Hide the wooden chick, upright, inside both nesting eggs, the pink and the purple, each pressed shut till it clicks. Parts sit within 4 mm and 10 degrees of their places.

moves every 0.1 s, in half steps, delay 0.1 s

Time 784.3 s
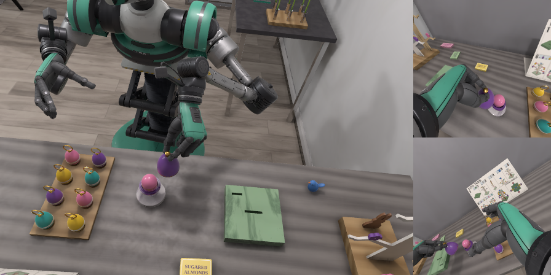C550 R424630382578533447444499417096t515488623i521606624m504606625r487607622l472604602e366685462 L486646352453582468444500583005t516470625i517446626m507456567r490458560l479459554e554657423

L447506477
L455518481
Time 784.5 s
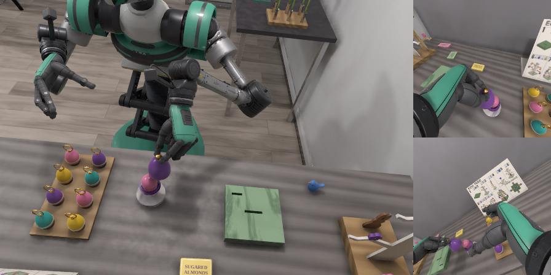C550 R424630381578533447444499417096t515488623i521606624m504606625r487607622l472604602e366685462 L481646349453582468444500583005t516470625i517446626m507456567r490458560l478460555e550658420

L467532487
L482546493
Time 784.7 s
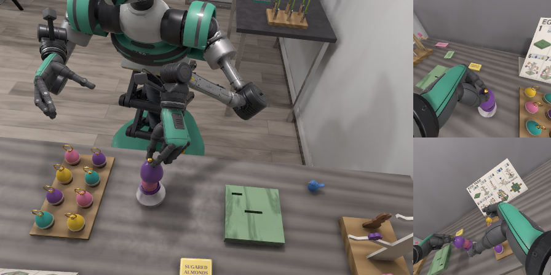C550 R424630381578533447444499417096t515488623i521606624m504606625r487607622l472604602e366685462 L477649348453582468444500583005t516470625i517446626m507456567r490458560l478460555e547659419

L493552498
L500546500
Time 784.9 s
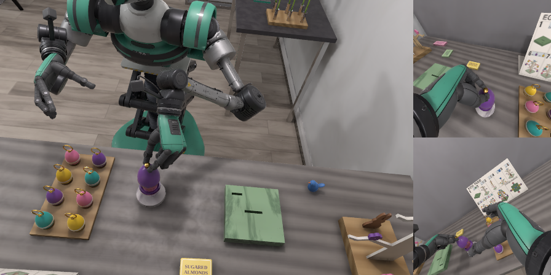C550 R424630381578533447444499417096t515488623i521606624m504606625r487607622l472604602e366685462 L476655348453582468444500583005t516470625i517446626m507456567r490458560l478460555e548661420

L500536500
L501528502
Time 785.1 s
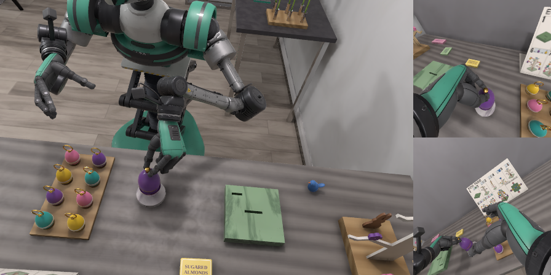C550 R424630381578533447444499417096t515488623i521606624m504606625r487607622l472604602e366685462 L476659347453582468444500583005t516470625i517446626m507456567r490458560l478460555e548663422

L498524501
L501522502e510502507
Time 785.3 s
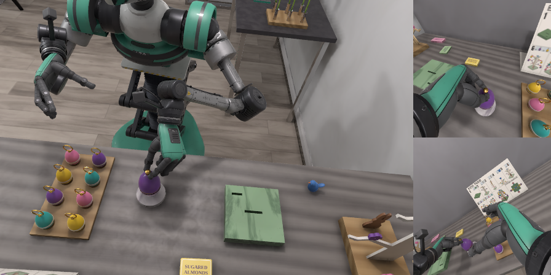C550 R424630381578533447444499417096t515488623i521606624m504606625r487607622l472604602e366685462 L476661348453582468444500583004t516470625i517446626m507456567r490458560l478460555e549664423

L500524500t500493498
L500522500i500507498
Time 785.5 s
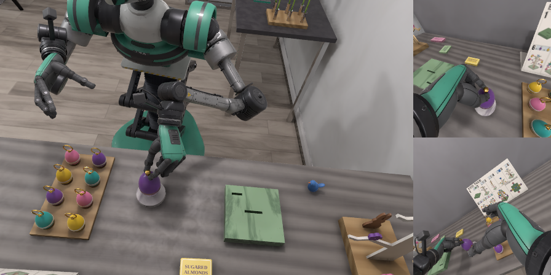C550 R424630382578533447444499417096t515488623i521606624m504606625r487607622l472604602e366685462 L476662348453582467444501583004t517470625i517446626m507456567r490458560l478460555e550664423

Lt499492498i501508497l501499499
Lt499491498i501509497m500500499r500500499
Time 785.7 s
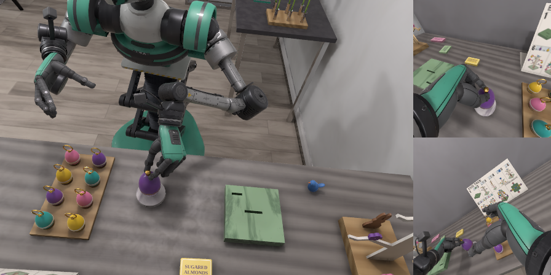C550 R424630382578533447444499417096t515488623i521606624m504606625r487607622l472604602e366685462 L476662348452581467444501583005t517471625i517446626m507456567r490458560l479460554e550664423

Lt499490498i501510497m500500498r500499498l500499498
Lt499489497i501511496m500500497
L499512498t499488497i501512496m500500497r500499498l500499498
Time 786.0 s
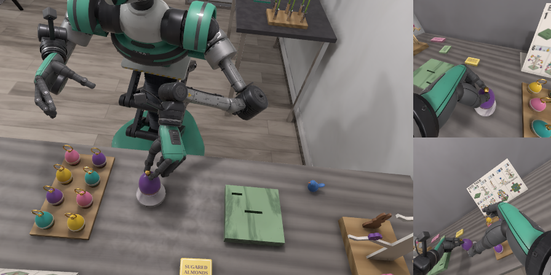C550 R424630382578533447444499417096t515488623i521606624m504606625r487607622l472604602e366685462 L476662348452581467444501583004t517471625i517447626m507456566r490458559l478459553e550664423

L499502498m500499498r500499498
L500492500
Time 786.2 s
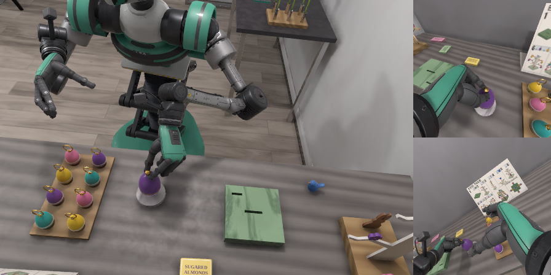C550 R424630382578533447444499417096t515488623i521606624m504606625r487607622l472604602e366685462 L476662348452582467444501583004t516470625i517447626m507456564r490457557l478459552e550664423

L500484500m500500499l500500499
L498480501
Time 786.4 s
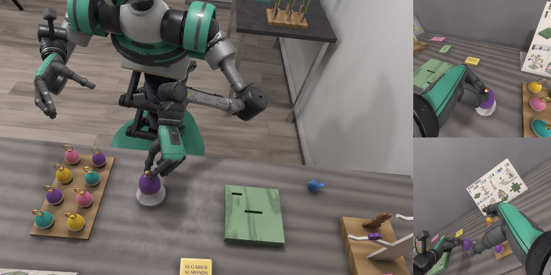C550 R424630381578533447444499417096t515488623i521606624m504606625r487607622l472604602e366685462 L476661348453582468444500583004t515470625i516448626m507455563r490457557l478458551e549663422

Lt502489497i502510496m500500499
Lt502488497i502511496r500500499
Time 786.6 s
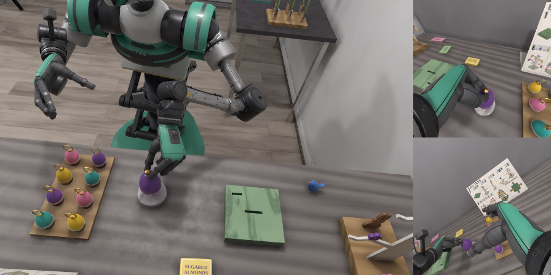C550 R424630381578533447444499417096t515488623i521606624m504606625r487607622l472604602e366685462 L476660347453582468444500583004t514470625i516448626m507455563r490457556l478458551e549663422

hold
hold
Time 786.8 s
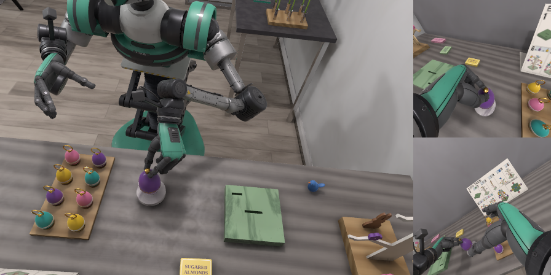C550 R424630381578533447444499417096t515488623i521606624m504606625r487607622l472604602e366685462 L476659348453582468444500583004t515470624i517447626m507455563r490457556l478458551e549663422

L500506500t502489497i502511496
L501512502
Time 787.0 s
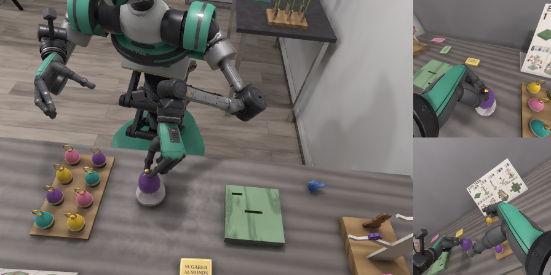C550 R424630381578533447444499417096t515488623i521606624m504606625r487607622l472604602e366685462 L476659348453582468444500583004t515470624i516447626m507455562r490457556l478458551e549663422

L501510502t502491498i501510497
hold
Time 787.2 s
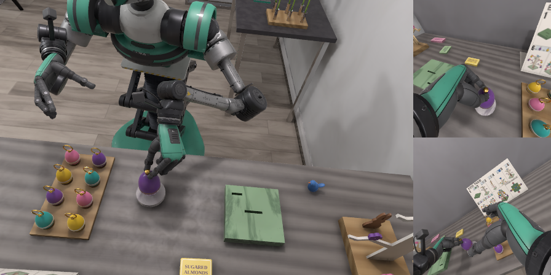C550 R424630381578533447444499417096t515488623i521606624m504606625r487607622l472604602e366685462 L476661348453582468444500583004t515470624i517447626m507455562r490457556l478458551e549664423

Lt502493498i501508497m500500501r500500501
Li501507497m500501502l501500501
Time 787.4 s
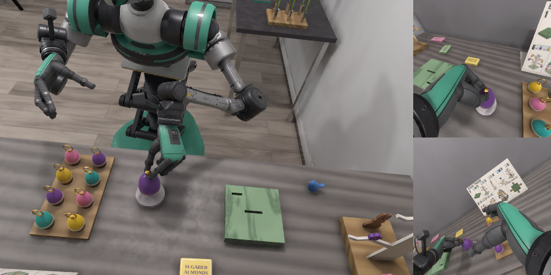C550 R424630381578533447444499417096t515488623i521606624m504606625r487607622l472604602e366685462 L476661348453582468444500583004t515470625i516447626m507455562r490457556l478458551e549664423

Lr500501502l501501502
Lt502490498
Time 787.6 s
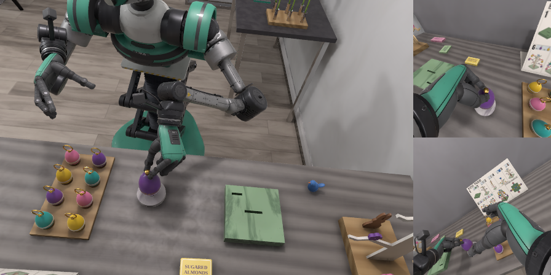C550 R424630381578533447444499417096t515488623i521606624m504606625r487607622l472604602e366685462 L476661348453582468444500583005t515472625i517449625m507456564r490457557l478458551e549664423

Lt501494499i501502499r499500500l500500501
Lt500499500i500499500m500499499r500499499l500499499
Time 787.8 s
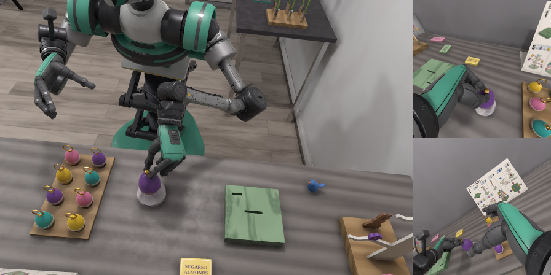C550 R424630381578533447444499417096t515488623i521606624m504606625r487607622l472604602e366685462 L476661348453582468444500583005t515473625i517449625m507456564r490457557l478459552e549664423

L500496500t500501500
L500494500t500501500i499498501
L500482500t500501500i499496501
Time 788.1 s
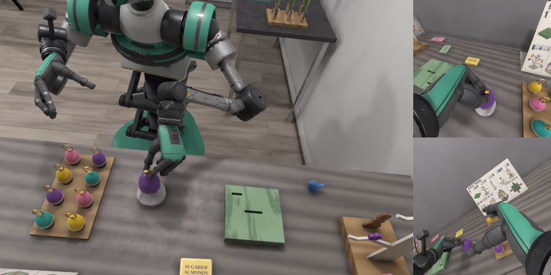C550 R424630381578533447444499417096t515488623i521606624m504606625r487607622l472604602e366685462 L476661347453582468444500583008t515475625i517449625m507455563r490457557l478458551e549663422

L500464503t500501499i499496501
L515450506500496500500t500506499i498488499m500501504r500501502l500501501
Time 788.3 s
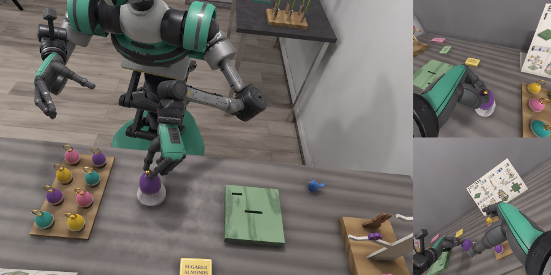C550 R424630381578533447444499417096t515488623i521606624m504606625r487607622l472604602e366685462 L476658347453582468444500583010t515475625i516445626m507455563r490457557l478458551e548662421

L541444511500488500500t500511499i499482499m500500506r500502506l501503503
L571448516500482500500t500514500i499480500m500500505l500501503e533472510
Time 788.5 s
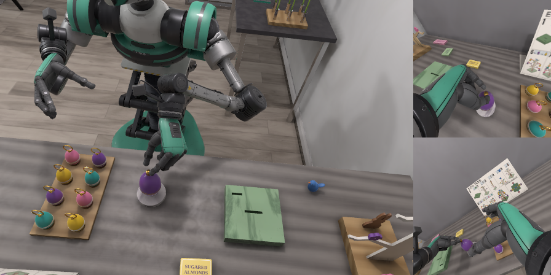C550 R424630381578533447444499417096t515488623i521606624m504606625r487607622l472604602e366685462 L479652348454582466441500581018t515480624i515437626m507456567r490458559l478460553e549660421

L590456522500480500500t500516500i500481500m500501505r499500504l501501506e549472525
L600468522500480500500t500513500i500486500m500501504r500500502e558474539
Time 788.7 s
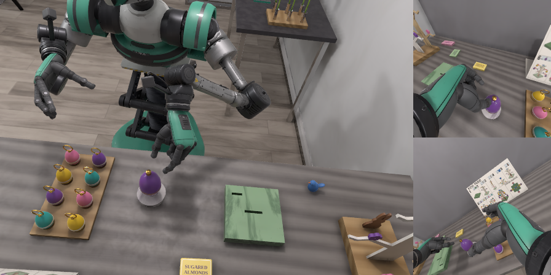C550 R424630381578533447444499417096t515488623i521606624m504606625r487607622l472604602e366685462 L488648350456582463436500576034t515489624i515424626m507456570r490459563l478460555e554658423

L604478524502478499500t500507500i500491499m500501504r500500502e559476548
L598484523500478497500t500501500l500500502
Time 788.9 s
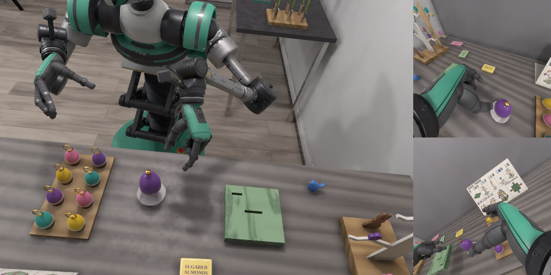C550 R424630381578533447444499417096t515488623i521606624m504606625r487607622l472604602e366685462 L499645352459582460430500571044t515496624i515417626m507456572r490459564l479461558e560655428

L590490522500480497500t500497500m500500502r500500502
L576494517500482500500t500496500r500501501
